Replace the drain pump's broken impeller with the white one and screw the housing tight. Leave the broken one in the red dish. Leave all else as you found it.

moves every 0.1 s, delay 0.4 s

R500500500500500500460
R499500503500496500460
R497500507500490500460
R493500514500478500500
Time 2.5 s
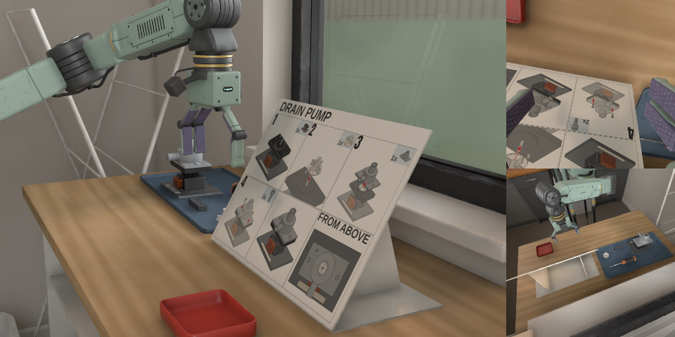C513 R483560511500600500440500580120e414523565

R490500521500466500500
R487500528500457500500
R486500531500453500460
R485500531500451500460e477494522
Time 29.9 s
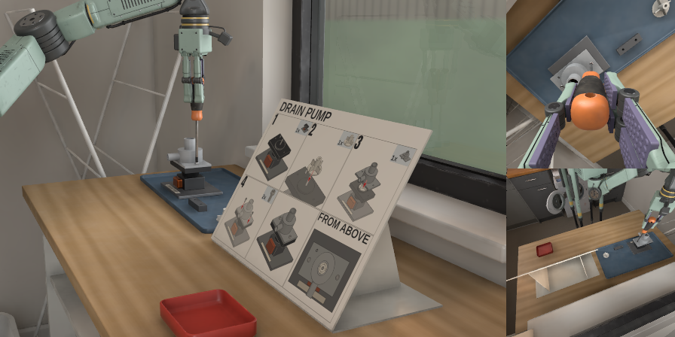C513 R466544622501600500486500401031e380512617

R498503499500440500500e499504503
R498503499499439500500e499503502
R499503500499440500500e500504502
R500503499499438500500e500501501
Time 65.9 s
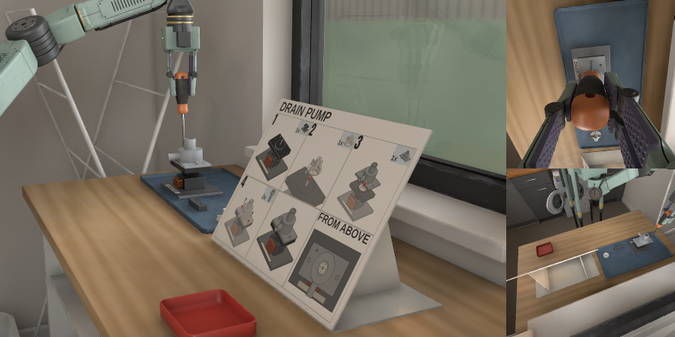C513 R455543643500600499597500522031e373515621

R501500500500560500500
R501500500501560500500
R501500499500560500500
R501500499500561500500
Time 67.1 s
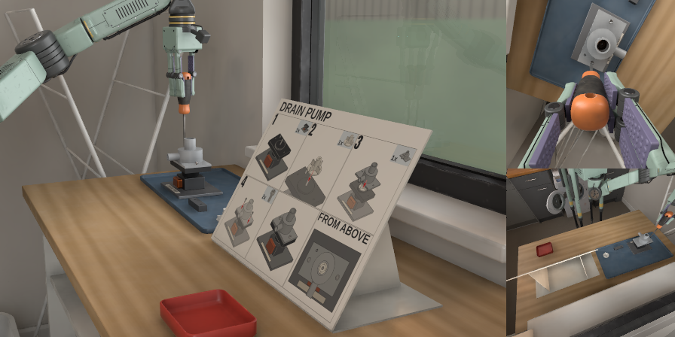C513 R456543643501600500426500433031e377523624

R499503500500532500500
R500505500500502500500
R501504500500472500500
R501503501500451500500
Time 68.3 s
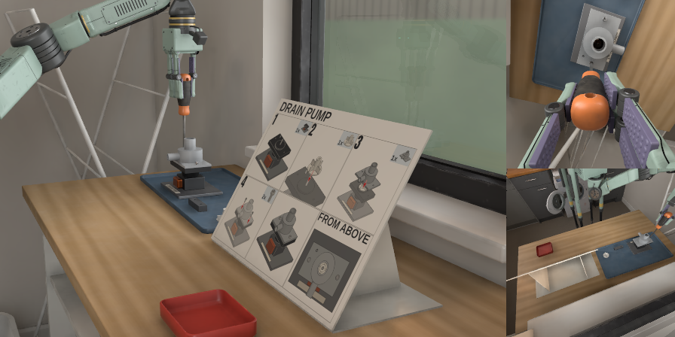C513 R456544643500600500432500426031e376519622

R499503501500439500500
R499503501499439500500e497494497
R499503500499439500500e499498499
R499503499500439501500e499499500
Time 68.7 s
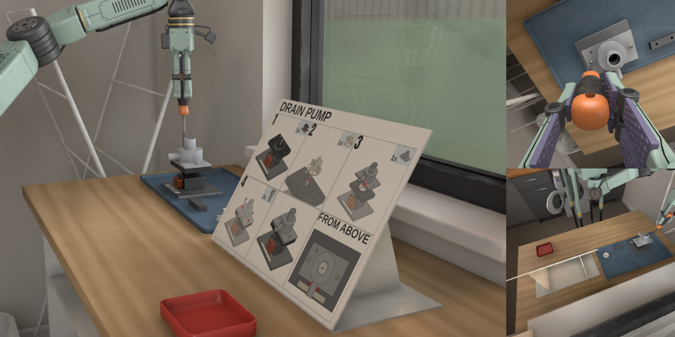C513 R455544644501600500502500400031e374515621

R500503499500440501500e499502501
R500503499499439500500
R500503499499438500500e500503501
R500503499499439500500
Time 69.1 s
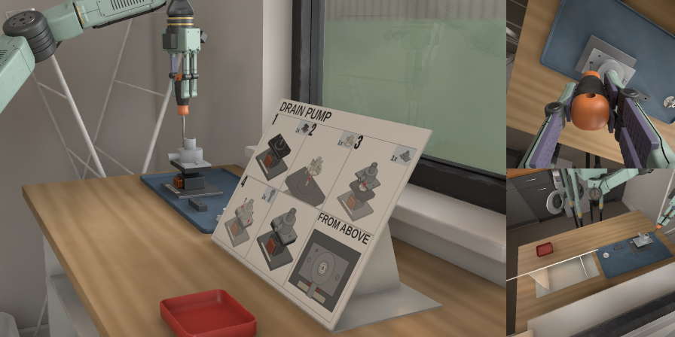C513 R455544644501600500585499447031e373512619

R500503499499438500500e500503502
R501503499499439500500e500503502
R501503499499439500500
R501503499499443500500
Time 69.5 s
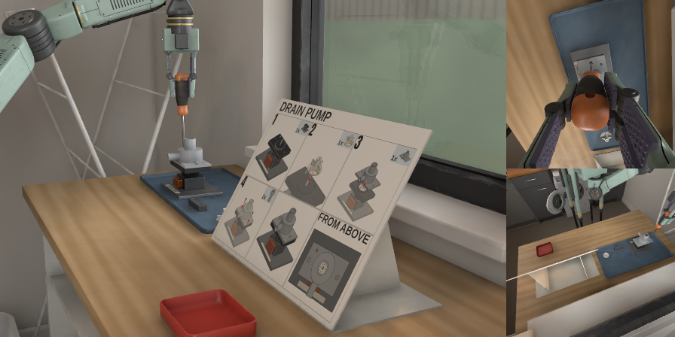C513 R455544643500600500598500520031e372512619

R501503499500464500500
R501503500500485500500
R501503500
hold
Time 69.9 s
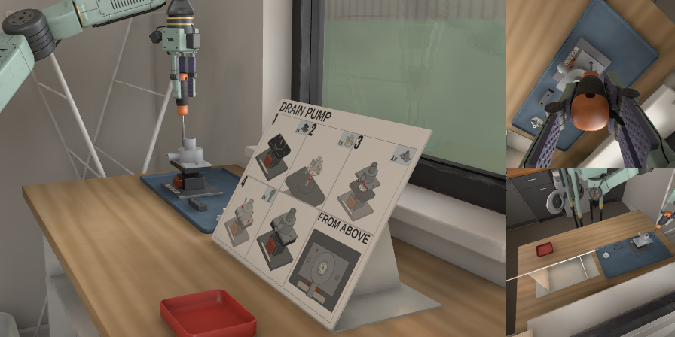C513 R455544643500600500546500589031e373511619

R501502500500501500500
R501500500499505500500
R500497500499512499500
R500496500500530499500
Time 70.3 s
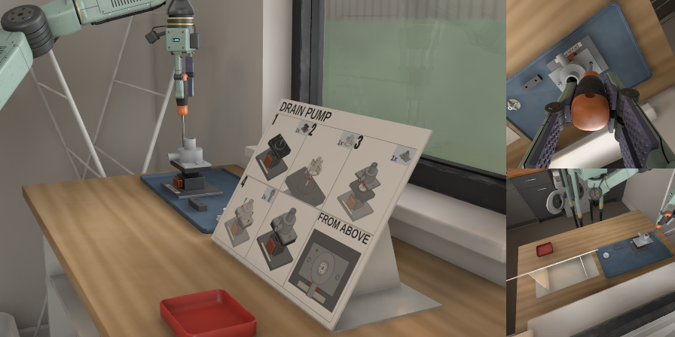C513 R455544643500600500516500599031e372509617

R499497500500549499500
R499500502500558500500
R500501502500560500500
R501500501501560500500
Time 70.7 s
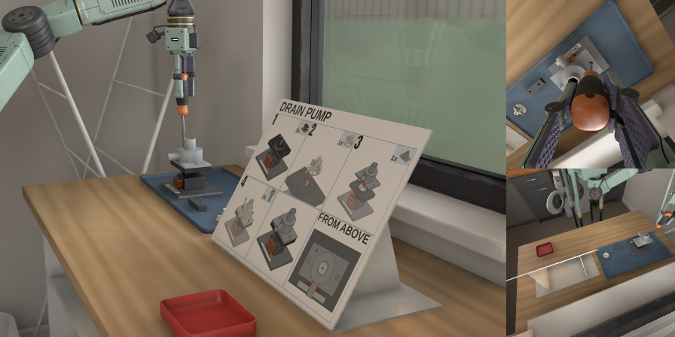C513 R455544643500600500524500597031e373510618

R500499501501561500500
R500500501500561500500
R501500501500560500500
R501500501501559500500
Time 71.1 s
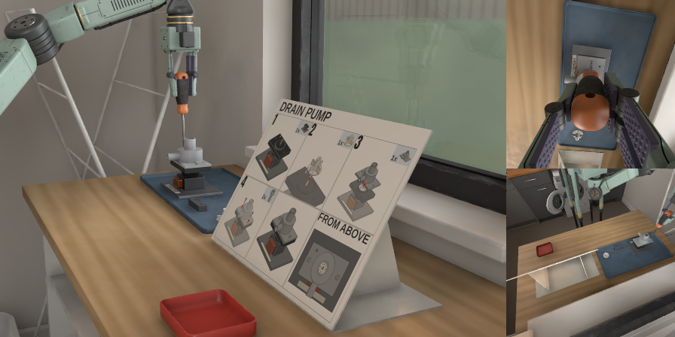C513 R455543643501600499590500544031e373514620

R501500500501560500500
R501500500500560500500
R502500500500561500500
R501500500500561500500
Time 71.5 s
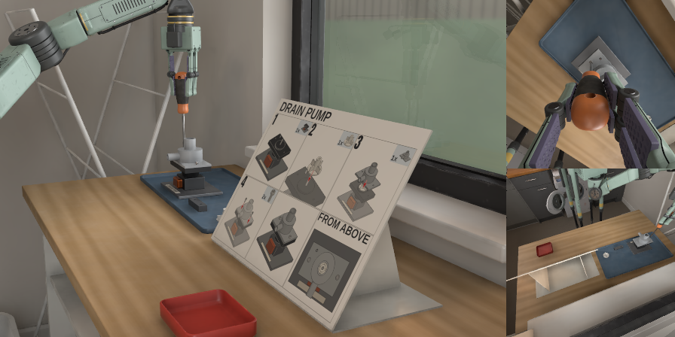C513 R455543644501600499591499458031e375518622

R501500499501560500500
R501500499501560500500e502503501
R501500499500561500500e501499499
R500500499500560500500
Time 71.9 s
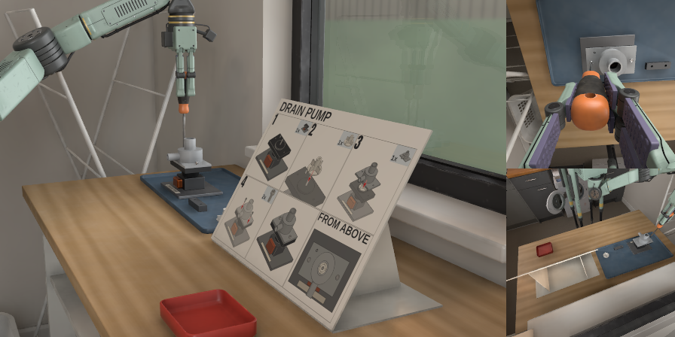C513 R456543644501600499525499403031e376521623

R500499499500560500500e501500500
R500500498500561500500
R500500498500560500500e499497499
R500500499501560500500
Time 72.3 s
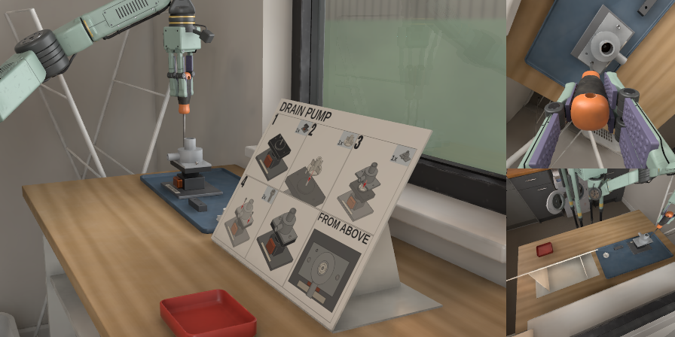C513 R456543644501600499442500418031e377522624

R499499500501555500500e499499500
R499503499500532500500
R500506500500503500500
R501505501500472500500
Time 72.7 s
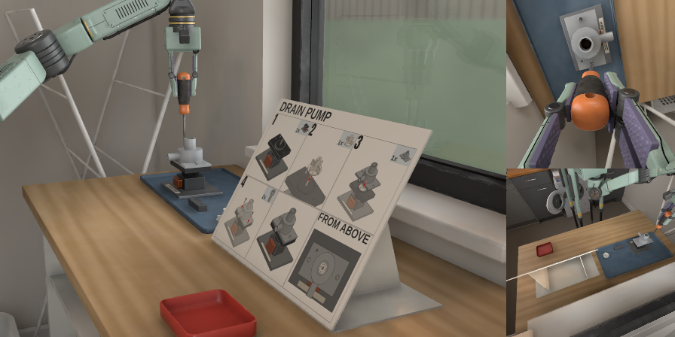C513 R456543643500600499402500483031e377523624

R501503501500451500500
R501503502500441500500
R501503502500440500500
R500503502500439500500
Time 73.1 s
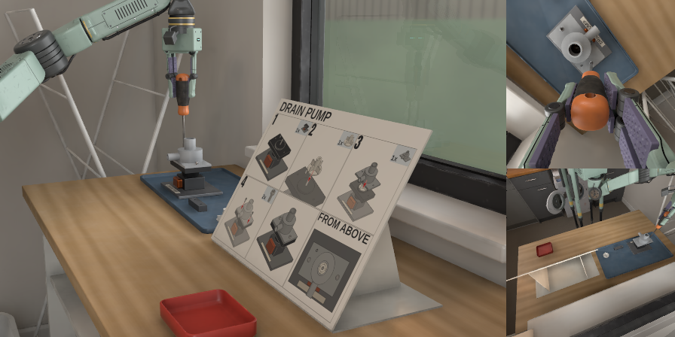C513 R456544643500600500403500523031e377523624

R500503502500438500500
R499503502500440500500
R499503502500439500500
R499503501500439500500
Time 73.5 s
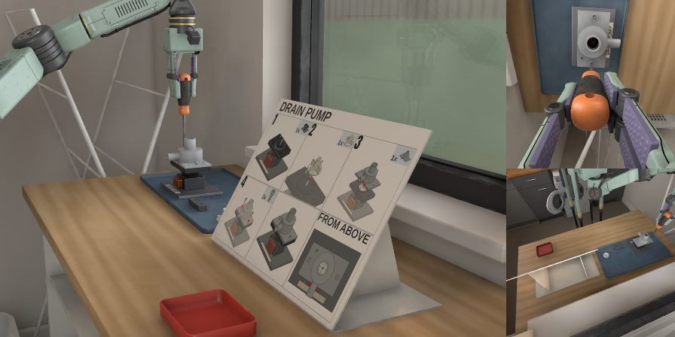C513 R456544643500600500418500443031e376520623

R499503501500438500500
R499503500500438500500
R499503500499438500500
R499503500499439501500e499497498
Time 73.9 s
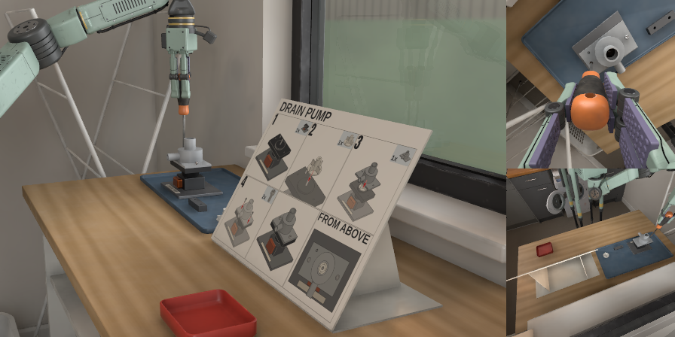C513 R456544644501600500479500402031e374516621

R500503500499439501500e499500499
R500503499499438501500e500503501
R499503499499438500500
R500503499499440500500e499503502
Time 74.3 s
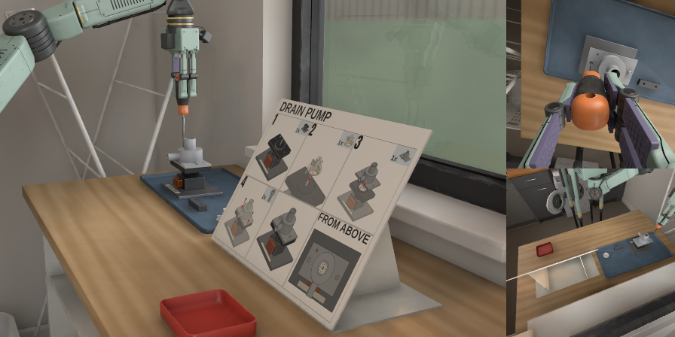C513 R455544644501600500563499422031e373512619

R500503499499438500500
R501503498499438500500e501503502
R501503498499439500500e500503502
R501503499499438500500
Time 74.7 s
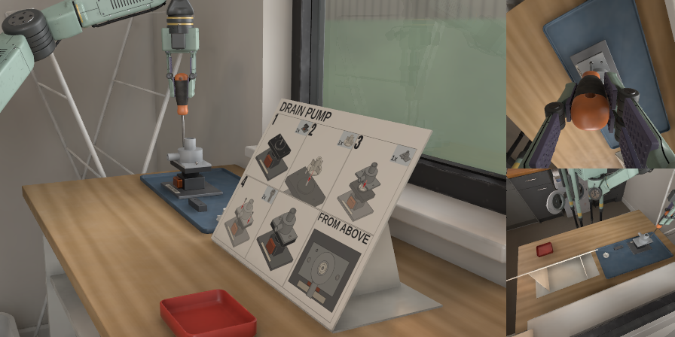C513 R455544643501600500600499509031e372511619

R502503499499442500500
R501503500499463500500
R501503500500486500500
hold
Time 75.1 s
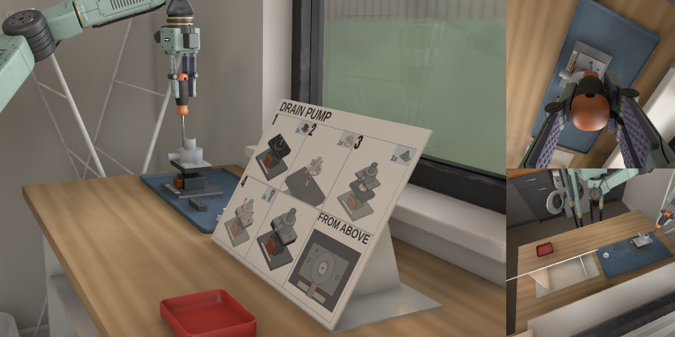C513 R455544643500600500557500583031e372512619

hold
R501500500500504499500
R501497500500511500500
R500496501500530500500
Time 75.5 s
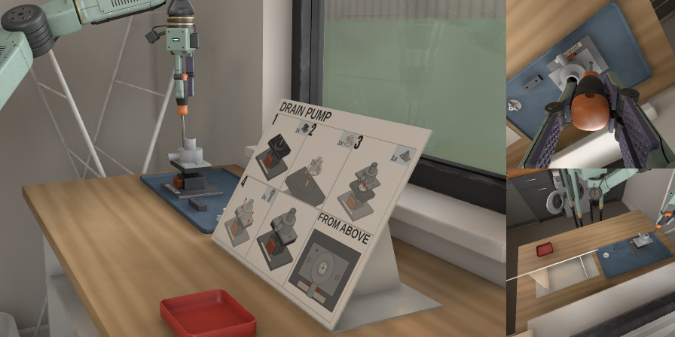C513 R455544643500600500517500599031e372509617

R499497501500549499500
R499500502500558500500
R500501502500560500500
R501500501500559500500
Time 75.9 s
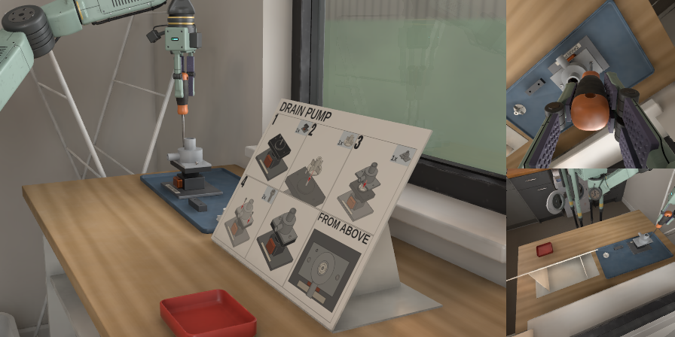C513 R455543643500600500528500596031e373509617

R500499501500560500500
R500500501500559500500
R501500500501561500500
R501500500501560500500
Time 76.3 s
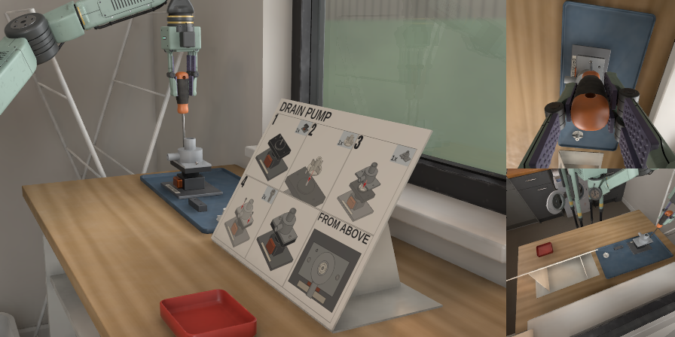C513 R455543643500600500585500553031e373513620

R501500500500561500500
R501500500500559500500
R501500500500560500500
R501500499501561500500
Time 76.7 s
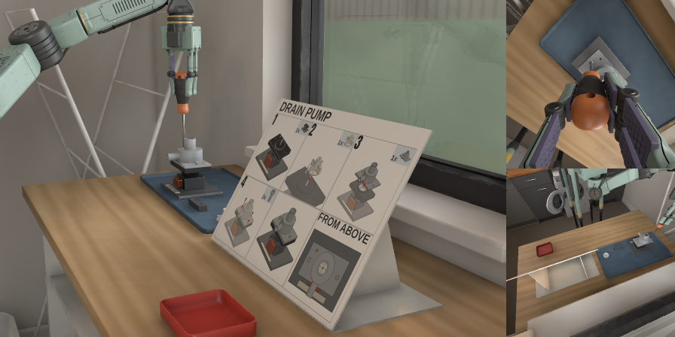C513 R455543644501600500595499469031e375517622

R501500499500560500500
R501500499500560500500e502502500
R501500499500561500500
R500500499501561500500e500499500
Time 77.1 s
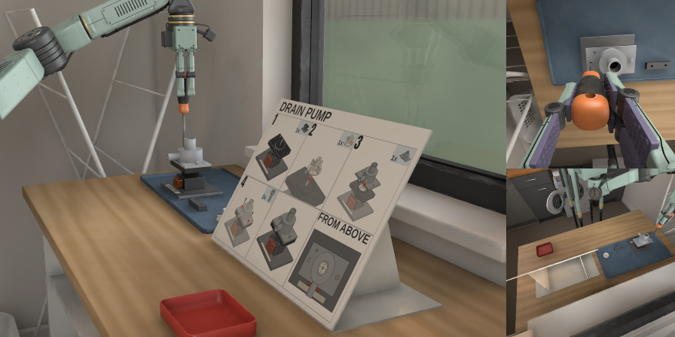C513 R455543644501600500526499403031e376521623

R500500499501560500500
R500499499500561500500e500500500
R500500499500560500500e500499500
R499500499500560500500
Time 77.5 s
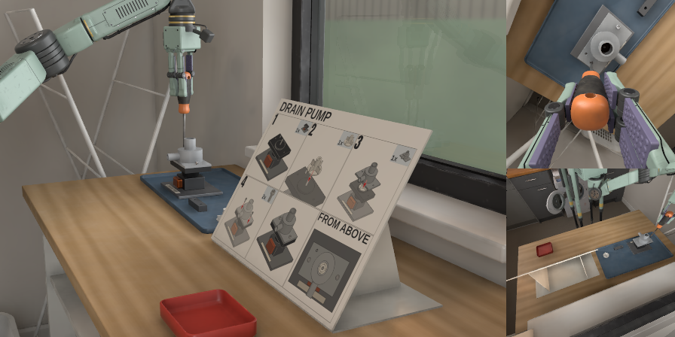C513 R456543643500600499451500413031e377522624

R499500499500555500500e499499500
R500503500500532500500
R500505500500502500500
R500505500500472500500
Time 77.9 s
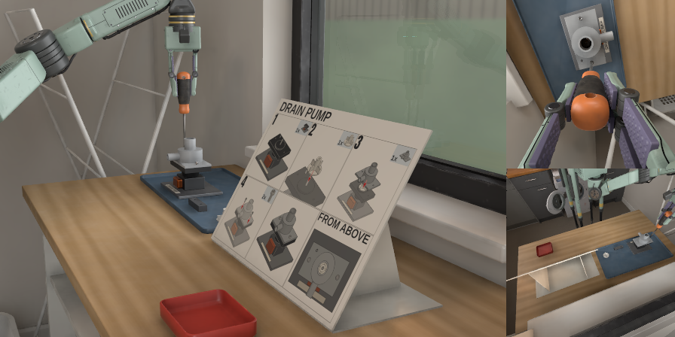C513 R456543643501600500400501493031e377522624

R501503501500452500500
R501503502500442500500
R501503502500439500500
R500503502500439500500
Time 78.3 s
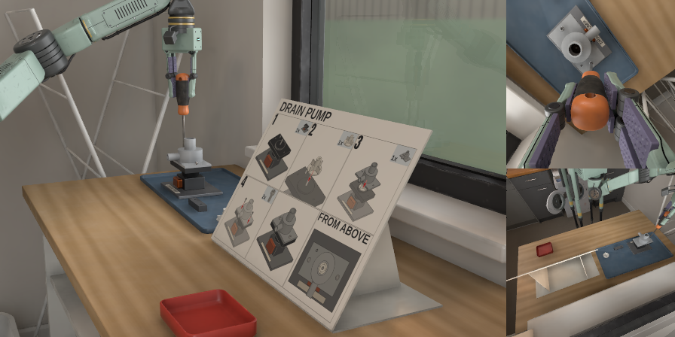C513 R455544643500600500404500527031e377522624

R500503502500438500500
R500503502500438500500
R500503501500439500500
R499503501500439500500
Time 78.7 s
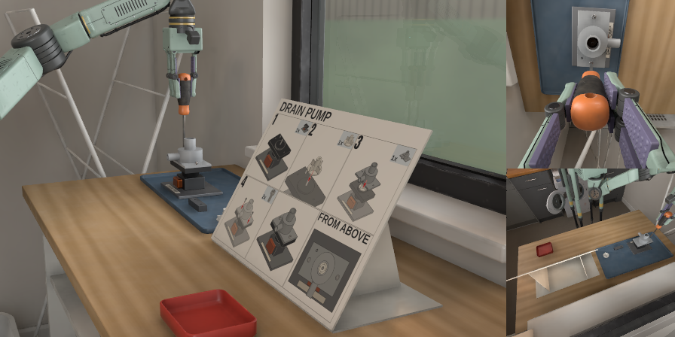C513 R456544643500600500411500454031e376520623

R499503501500438500500
R499503501500439500500
R499503501499440500500e498496498
R499503500499439500500
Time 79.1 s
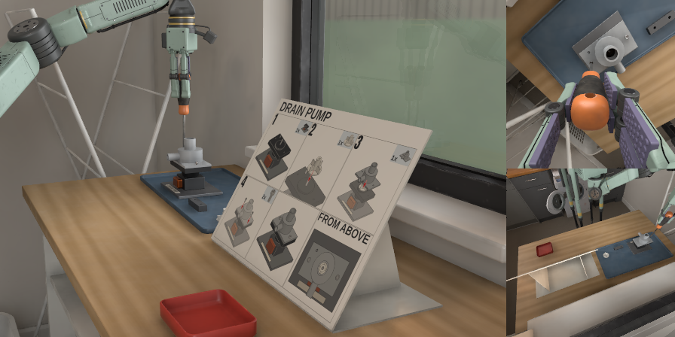C513 R456544643500600500491500400031e375516621

R499503500499438500500e498498499
R500503499500439500500e499502502
R500503499500439500500
R500503499499440500500e500502502
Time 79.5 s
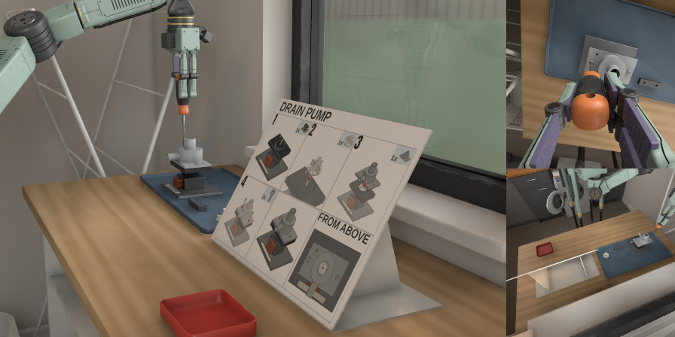C513 R455544644501600500570499429031e373513619

R500503499499439500500
R500503499499438500500e500504502
R501503499499442500500
R501503500499464500500e500502501
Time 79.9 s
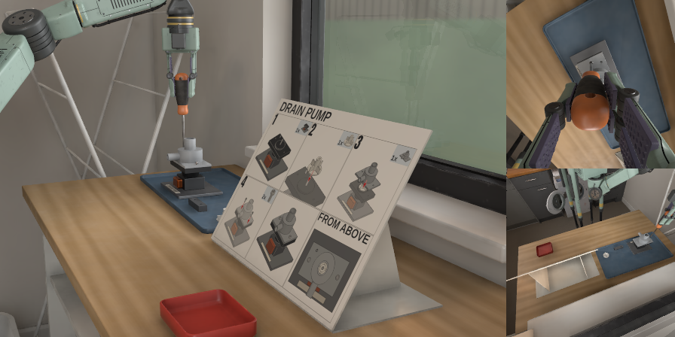C513 R455544643500600500600500508031e373511619

R501503500499485500500
hold
hold
R500499500
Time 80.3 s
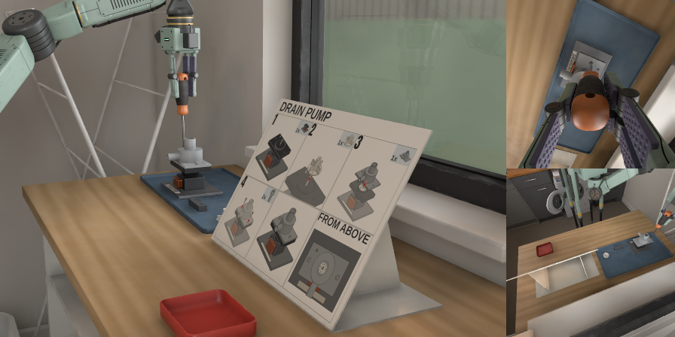C513 R455544643500600500562500579031e373512619

R501494500
R503490500
R508489499500501500500
R523493500501505500500
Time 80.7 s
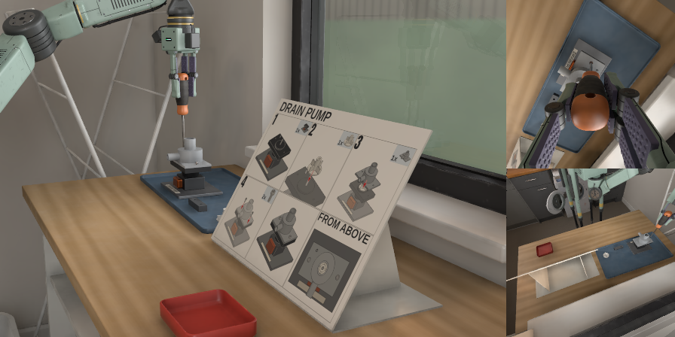C513 R455544643500600500558500582031e373512619

R538498497501508500500
R543500486501509500500
R540500475501510500500
R536499466501510499500
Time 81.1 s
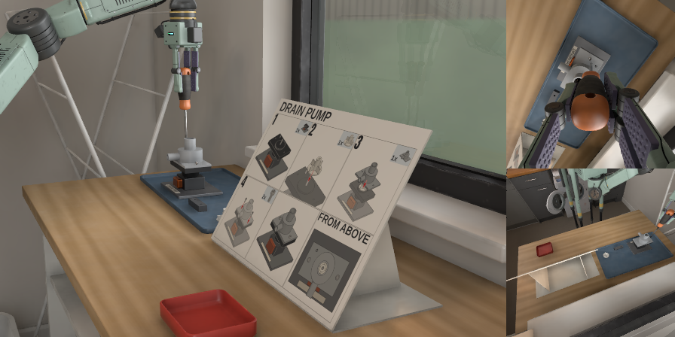C513 R456541643500600499558501581031e376511618

R533500461500510499500
R533500459500510499500
R533500459500510500500
R533500459500510500500
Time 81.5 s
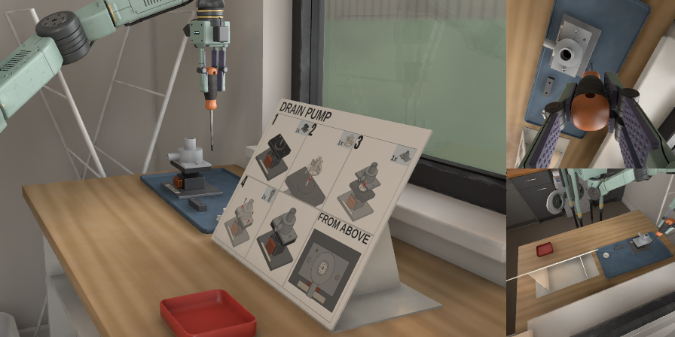C513 R473540638500600500568500573031e393512613

R532501460499510499500
R529506462496509498500
R524515467493508496500
R520528472487508492500
